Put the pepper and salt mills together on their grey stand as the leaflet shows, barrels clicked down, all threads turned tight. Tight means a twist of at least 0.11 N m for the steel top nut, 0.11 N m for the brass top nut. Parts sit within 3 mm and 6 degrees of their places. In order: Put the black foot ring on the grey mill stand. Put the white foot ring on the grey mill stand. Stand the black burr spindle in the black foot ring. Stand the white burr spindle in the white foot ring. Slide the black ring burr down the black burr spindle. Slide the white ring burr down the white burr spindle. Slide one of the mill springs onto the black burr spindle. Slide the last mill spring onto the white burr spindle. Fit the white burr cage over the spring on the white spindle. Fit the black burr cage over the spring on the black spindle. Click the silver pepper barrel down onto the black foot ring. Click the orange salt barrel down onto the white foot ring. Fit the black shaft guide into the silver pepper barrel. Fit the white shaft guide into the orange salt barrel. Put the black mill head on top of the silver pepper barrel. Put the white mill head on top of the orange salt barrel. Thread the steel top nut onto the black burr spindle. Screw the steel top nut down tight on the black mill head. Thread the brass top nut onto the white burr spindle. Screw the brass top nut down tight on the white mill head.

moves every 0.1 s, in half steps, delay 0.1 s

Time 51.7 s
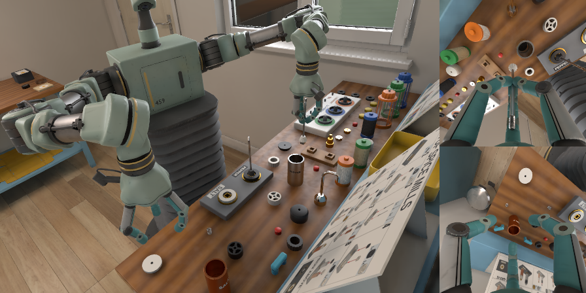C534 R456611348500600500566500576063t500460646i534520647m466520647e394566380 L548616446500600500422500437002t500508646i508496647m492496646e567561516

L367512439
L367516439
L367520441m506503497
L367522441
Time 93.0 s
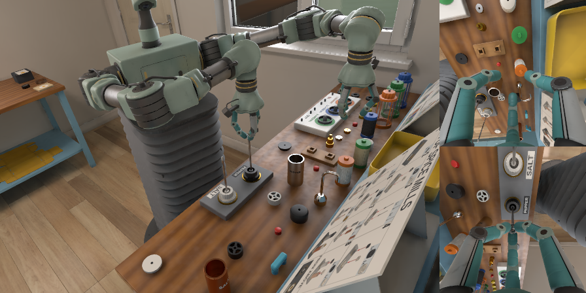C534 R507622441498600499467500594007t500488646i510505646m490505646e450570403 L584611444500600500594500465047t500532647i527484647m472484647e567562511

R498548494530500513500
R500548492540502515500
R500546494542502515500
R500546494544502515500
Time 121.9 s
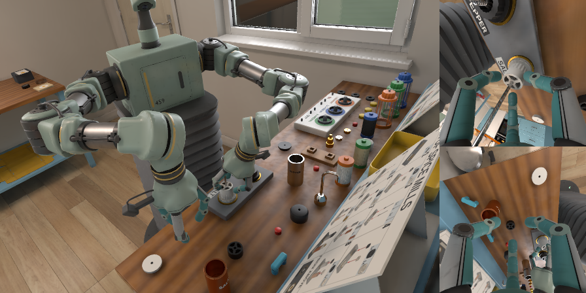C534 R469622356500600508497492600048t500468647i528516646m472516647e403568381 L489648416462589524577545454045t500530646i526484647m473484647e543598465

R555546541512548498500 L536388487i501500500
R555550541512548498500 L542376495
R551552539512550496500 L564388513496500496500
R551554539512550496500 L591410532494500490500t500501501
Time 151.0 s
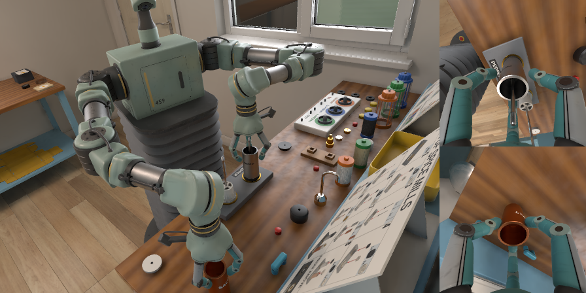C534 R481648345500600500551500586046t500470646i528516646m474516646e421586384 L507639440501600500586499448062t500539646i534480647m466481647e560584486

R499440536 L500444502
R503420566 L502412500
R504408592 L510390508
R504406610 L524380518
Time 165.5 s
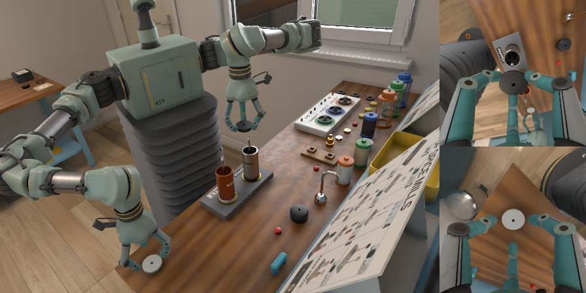C534 R435657364500600500552500586062t500461647i534519646m466520647e367592381 L504611438500600500586500449045t500531646i525485646m473485646e556564484

hold
hold
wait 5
L500498504
R504496504 L502498504
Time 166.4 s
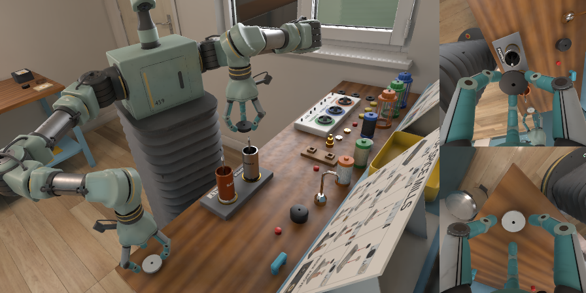C534 R435658364500600500552500586062t500461647i534519646m466520647e367593382 L504611438500600500586500449045t500531646i525485646m473485646e556564484

hold
L502498504
hold
hold
L500498504
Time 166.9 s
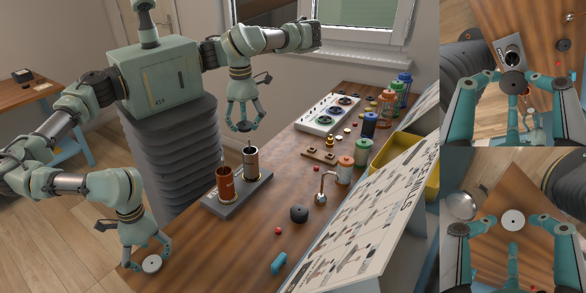C534 R436658364500600500552500586062t500461647i534519646m466520647e367593381 L505611439500600500586500449045t500531646i525485646m473485646e557564484

hold
L504502506
L514510514498500500500
L518522518
L516530516
L510532510
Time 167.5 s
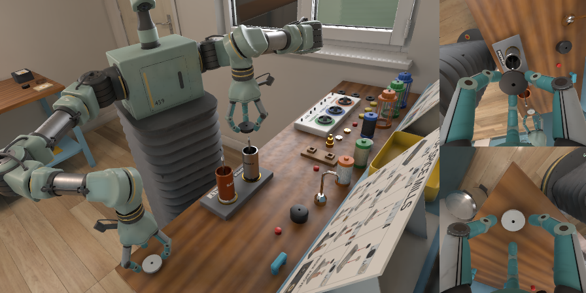C534 R436658364500600500552500586062t500461647i534519646m466520647e367593381 L507613440500600499586500449045t500531646i525485646m473485646e558566486

L504532506
R500496502 L500530504
L500526502
L500518502
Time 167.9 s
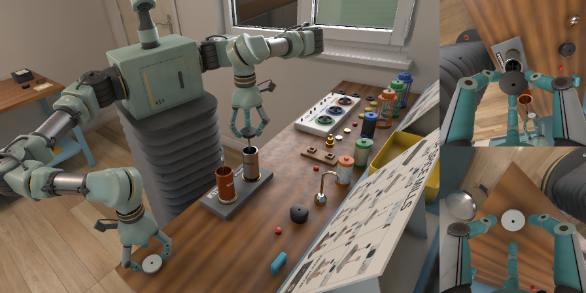C534 R436658364500600500552500586062t500461647i534519646m466520647e367593381 L507619441500600499586500448045t500531646i525485646m473485646e560569487

L500510502
Li487507496m514507495
hold
hold
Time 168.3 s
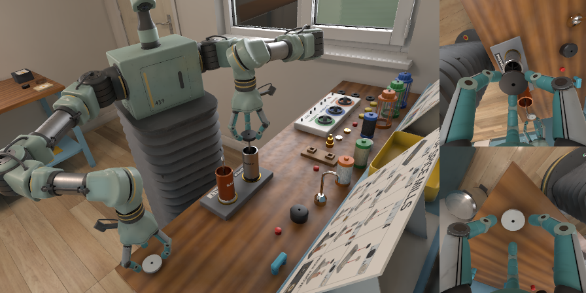C534 R436657364500600500552500586062t500461647i534519646m466520647e367593381 L507621441500600499586500449045t500531646i525485646m473484646e560571487

L500518504
L500536504
L502548504
L502546504
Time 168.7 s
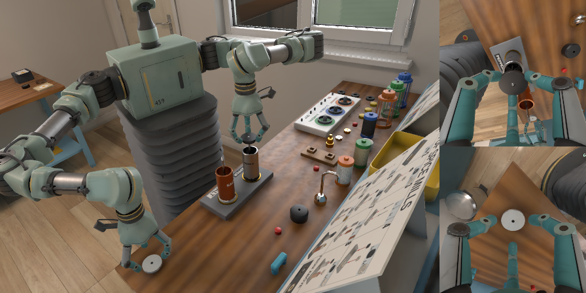C534 R436657364500600500552500586062t500461647i534519646m466520647e367593381 L507624441500600499586500448045t500531646i526485647m473484646e560573487

L500538504
L500528504498500500500
hold
L500506502
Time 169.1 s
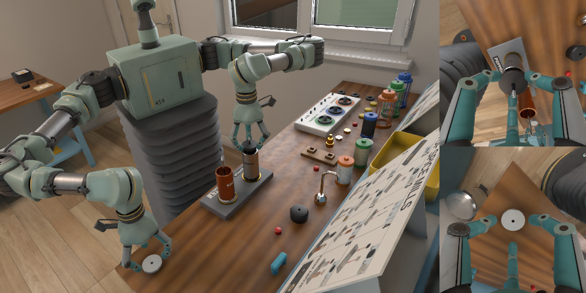C534 R436657364500600500552500586062t500461647i534519646m466520647e367593381 L508631441500600499586500449045t500531646i526485647m473484646e561578488

hold
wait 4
L498498502
L498500500
L498504500
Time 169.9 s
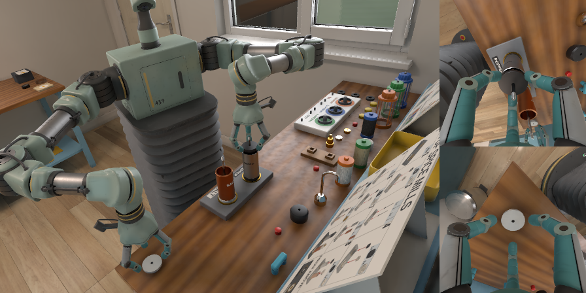C534 R436657364500600500552500586062t500461647i534519646m466520647e367593381 L508631441500600499586500449045t500531646i526485647m473484646e561579488

L500508502
L500514502
L500518504
L500514504
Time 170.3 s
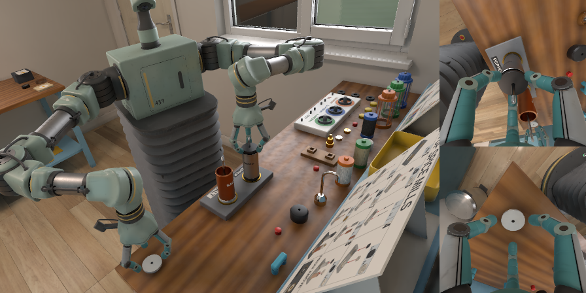C534 R436657364500600500552500586062t500461647i534519646m466520647e367593381 L507633441500600498586499449045t500531646i526485647m473484646e561579487

L500508504
hold
hold
R500518504 Lt500495499i493504498m507504498
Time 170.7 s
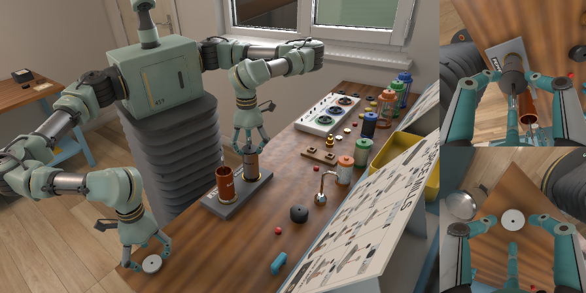C534 R436657364500600500552500586062t500461647i534519646m466520647e367593381 L507635441500600499586500449045t500531646i526485647m473484646e561581487

R498538504 Lt500499500i500500501m500500501
R498548504 Lt500502500i501499500m499499500
R498542504 Lt500503500i502499500m498499500
R500526502 Lt500504500i503498500m497498500
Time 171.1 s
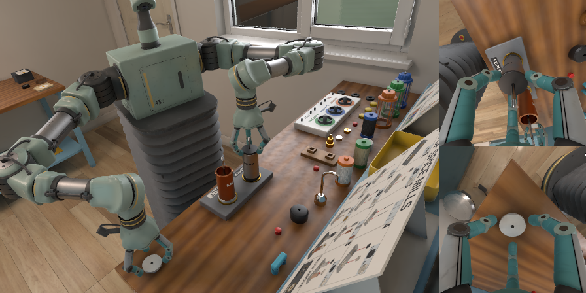C534 R435663365500600500552500586062t500461647i534519646m466520647e367596382 L507635441500600499586500449049t500533646i527484647m472483647e561581487

Lt500505500i507496500m495498500
Lt500503500i506497499m496498500
Li504498499
hold
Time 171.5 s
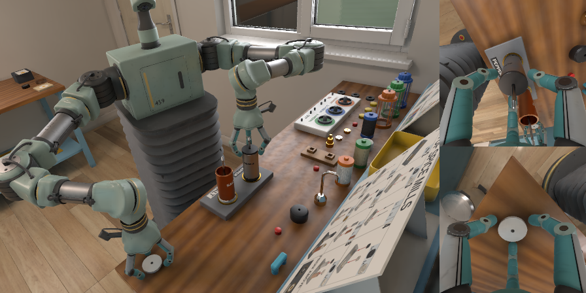C534 R435666365500600500552500586062t500461647i534519646m466520647e367598382 L507635441500600499586500449060t500538646i533481647m468481647e561581487

Lt500501500
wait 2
Rt500505500i496498500m504497500
hold
Rt500505500i496498500m504498500
Rt500505500i496498500m504498500
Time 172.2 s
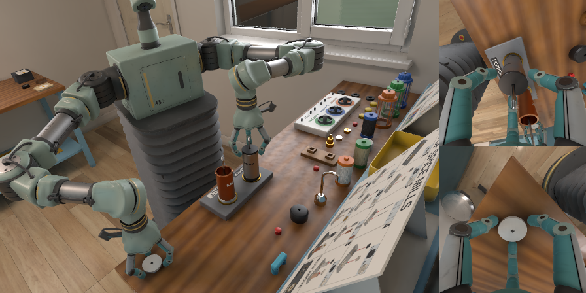C534 R435666365500600500552500586056t500464647i532518646m469518647e367598382 L507635441500600499586500449061t500538646i534481646m467481647e561581487

Rt500505500i496498500m504498500
Rt500505500i496498500m504498500
Rt500501500i500501500m501500500
Rt500504498i495497498m506496498
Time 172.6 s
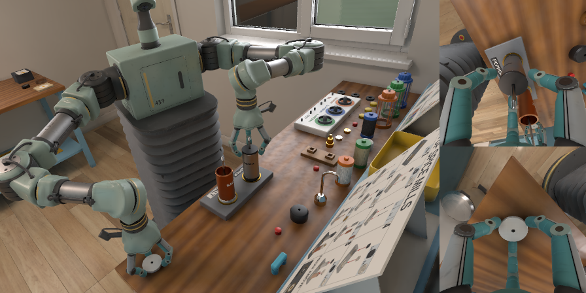C534 R435666365500600500552500586048t500469647i529516646m472516647e367598382 L507635441500600499586500449061t500538646i534481646m467481647e561581487

Rt500508497i489494497m511493496
Rt500511496i486491495m515491494
R502486504 L500488502
R506466508 L500470502
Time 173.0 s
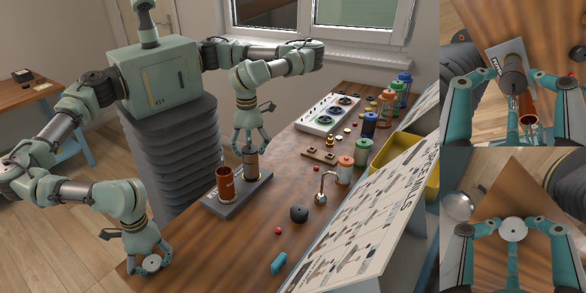C534 R435666365500600500552500586045t500470646i527516646m473515646e367598382 L507635441500600499586500449061t500538646i534481646m467481647e561581487

R520442522 L516450492
R539424543m513493495 L544436479
R559414561 L575430463
R571410571 L597430452
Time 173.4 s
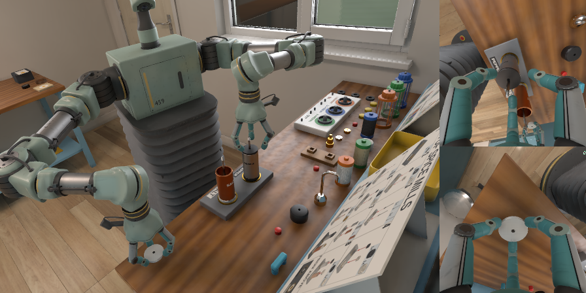C534 R439657368500600500552500586045t500470646i527515646m473515646e369595381 L511627438500600499586499449061t500538646i534481646m467481647e561576488

R577408575 L609432444502500500500
R579410578 L615434442
R578410580 L615436440
R576412581 L615440440
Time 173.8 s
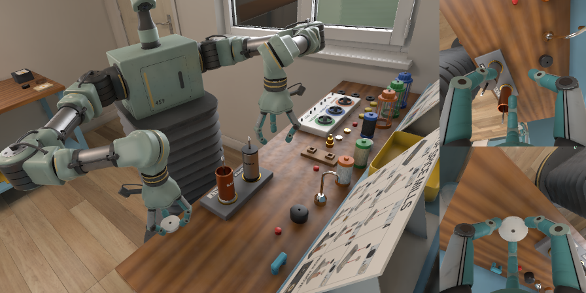C534 R452643380500600500552500586045t500470646i527515646m473515646e380588379 L529617429499600500586501449061t500538646i534481646m467481647e561568491

R576412581 L617448440
R576412581 L617456440
R578412582 L603472446
R578414582 L579494460
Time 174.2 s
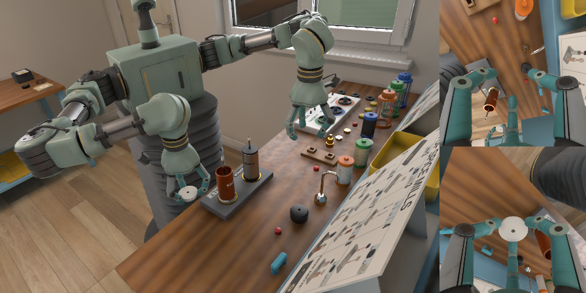C534 R465629393500600499552501586045t500470646i527515646m473515646e395580379 L548609419499600500586501449061t500539646i534481646m467481647e558560489

R580416584 L548512475
R580418584 L524520488
R578424584 L508516496
R575434577
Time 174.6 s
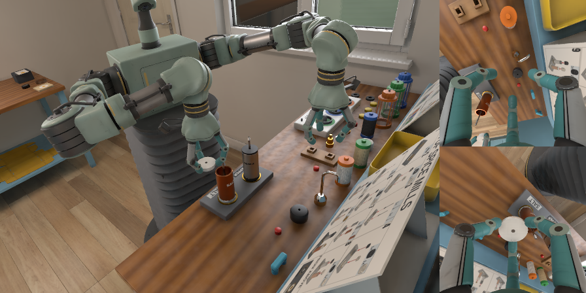C534 R478615406500600500552500586045t500470646i527515646m473515646e412571382 L556611414499600500586500448061t500539646i534481646m467481647e556560485

R563456567
R547480551
R529498533
R514508516
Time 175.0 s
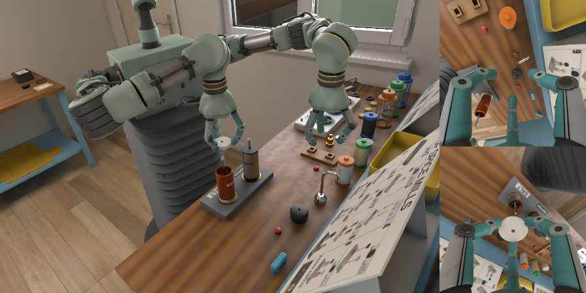C534 R489609417499600500552501586045t500470646i527515646m473515646e427565389 L557611414500600500586500448061t500539646i534481646m467481647e556561485

R504510506
R498506502500500498500
hold
hold
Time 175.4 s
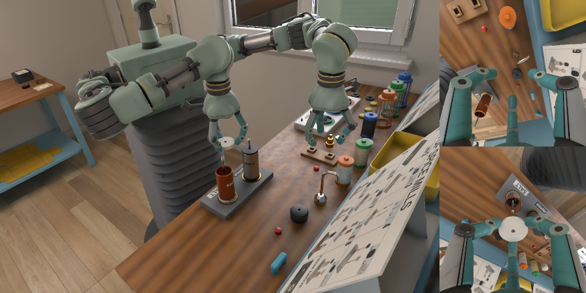C534 R490611417500600500552500586045t500470646i527515646m473515646e428566389 L557611414500600500586500448061t500539646i534481646m467481647e556561485

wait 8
R494498500 L494496500
hold
hold
hold
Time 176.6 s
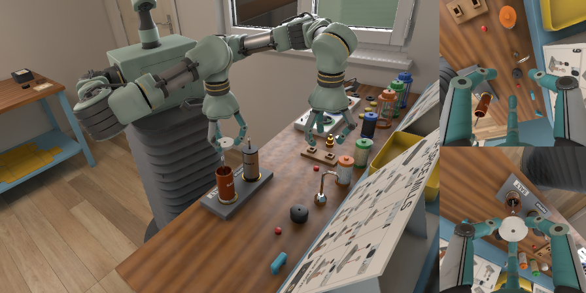C534 R490611417500600500552500586045t500470646i527515646m473515646e427567389 L556611414500600500586500448061t500539646i534481646m467481647e556561484

hold
R484508502
R474518499502500502500
R474528499
R482532500
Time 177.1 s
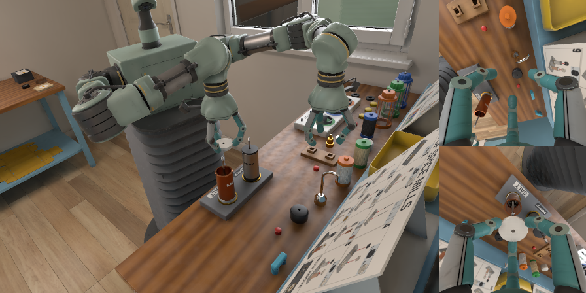C534 R488612417500600500551500586045t500470646i527515646m473515646e426568388 L556611414500600500586500448061t500539646i534481646m467481647e556561484

R492534500
R496530502e498534494
R498526502
R498520502
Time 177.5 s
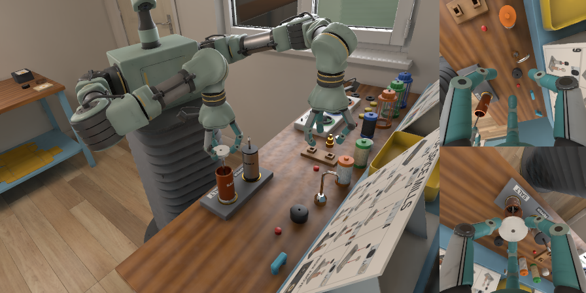C534 R486618417499600501552500586045t500470646i527515646m473515646e425572387 L556611414500600500586500448061t500539646i534481646m467481647e556561484

R498514502
hold
hold
hold
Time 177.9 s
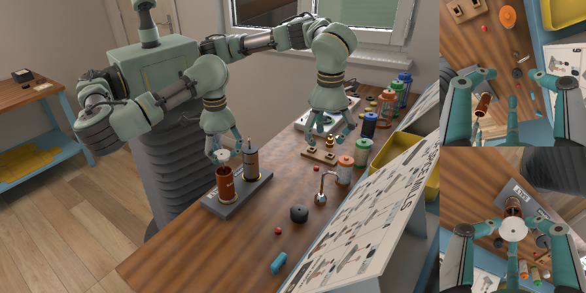C534 R487621417499600501552500586045t500470646i527515646m473515646e425575386 L556611414500600500586500448061t500539646i534481646m467481647e556561484

hold
R496518500
R496536500
R494548500
R496546500
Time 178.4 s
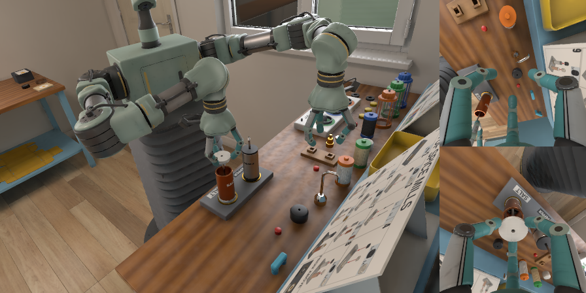C534 R486623417499600501552500586045t500470646i527515646m473515646e425577386 L556611414500600500586500448061t500539646i534481646m467481647e556561484

R496538500
R496528502
hold
R498506502
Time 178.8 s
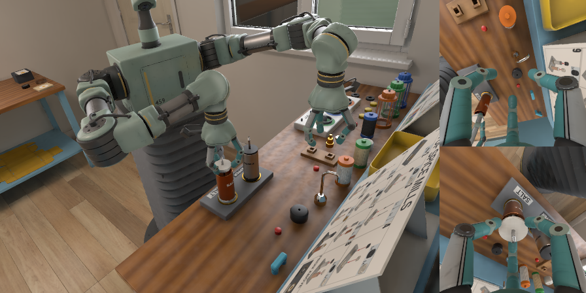C534 R486630417499600501552500586045t500470646i527515646m473515646e425582386 L556611414500600500586500448061t500539646i534481646m467481647e556561484

hold
hold
hold
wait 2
R498498500
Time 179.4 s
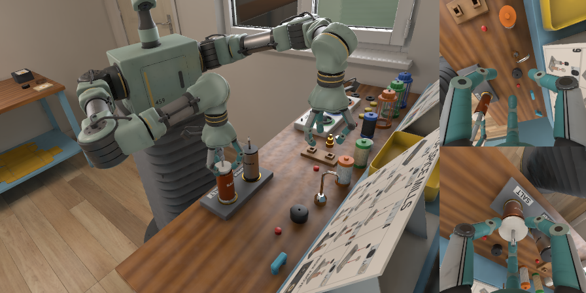C534 R486631417499600501552500586045t500470646i527515646m473515646e425583386 L556611414500600500586500448061t500539646i534481646m467481647e556561484

R500500500
R500504500
R500508502
R498514502
R498516502
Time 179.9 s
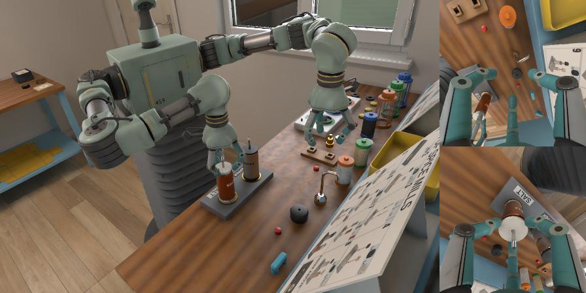C534 R487633417499600501552500586045t500470646i527515646m473515646e425583386 L556611414500600500586500448061t500539646i534481646m467481647e556561484

R496514502
hold
hold
hold
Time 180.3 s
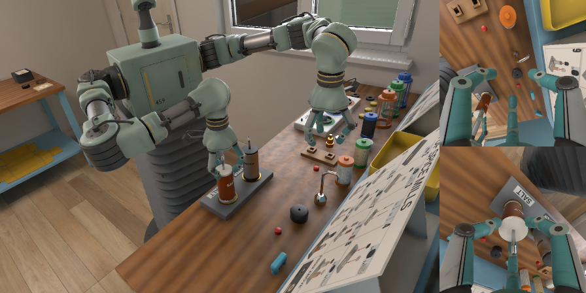C534 R487635417499600501552500586045t500470646i528515646m474515646e425585386 L556611414500600500586500448061t500539646i534481646m467481647e556561484

Rt500508498i490494496m509494497 L482518490500508498500t500501500m499500500
Rt500503499i496498499m503498499 L468544475500516498500
Rt500499500i501500500m499500500 L451572457500530500500
R498496500t500498500i502501500m499501500 L439590447500540500500
R498482500t500497500i503502500m498502500 L433602443500548500500
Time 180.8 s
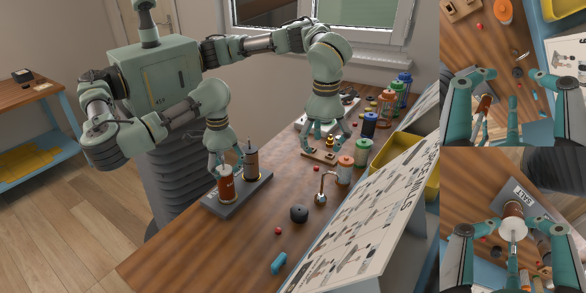C534 R487635417499600500552500586047t500469646i528516646m472516646e425585386 L553617410500600500582500442062t500539646i534481646m466481647e555564481

R494464496t500496500i504502500m497502500 L435610445500550500500
R477446474t500495500i504502500m496502500 L443616453500550500500
R455436447t500496500i502502500 L453616461500548500500
R435434423 L466604475498536500500
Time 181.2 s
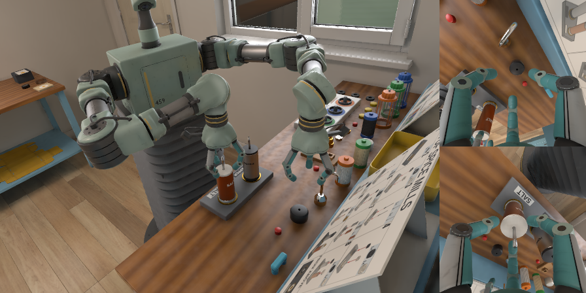C534 R486631416499600501552500586056t500464646i532518646m469518646e424582385 L543635401500600500563500422062t500539646i534481646m466481647e550574472

R424436409m498501500 L478584486498524500500
R418442400 L488558494
R416444398 L496534500
R416446396 L498516502
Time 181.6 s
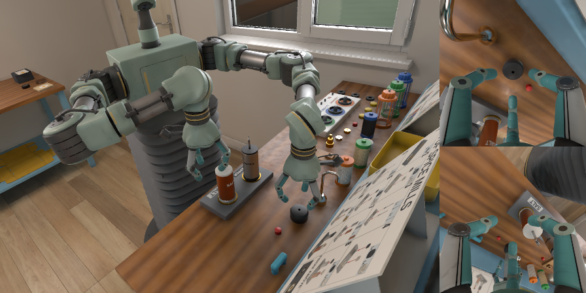C534 R475621402500600501552500586060t500462646i533519646m467519646e409574381 L538650397500600500549500413062t500539646i534481646m466481647e547583468

R416448396498500500500
R416452396
R416456396
R416462398
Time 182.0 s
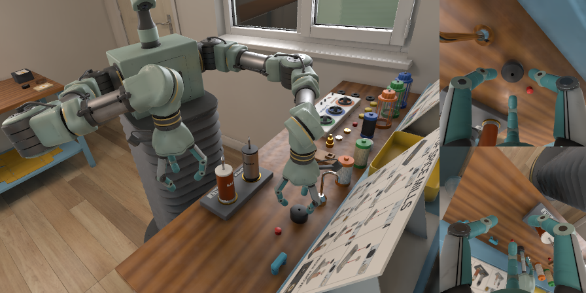C534 R461613385500600500552500586060t500462646i533519646m467519646e392567380 L538653397500600500548500412062t500539646i534481646m466481647e547585468

R420472402
R435492423
R453510445
R475518470498500500500
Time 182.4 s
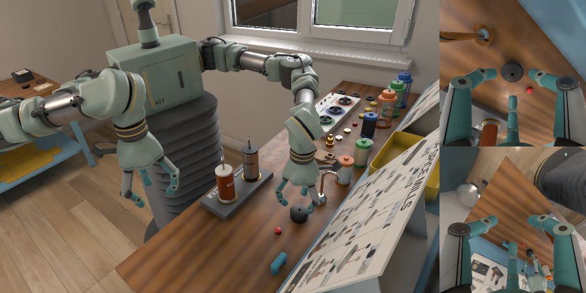C534 R448608369500600501552499586060t500462646i533519646m467519646e380563381 L538653397500600500548500413062t500539646i534481646m466481647e547585468

R488518488
hold
hold
hold
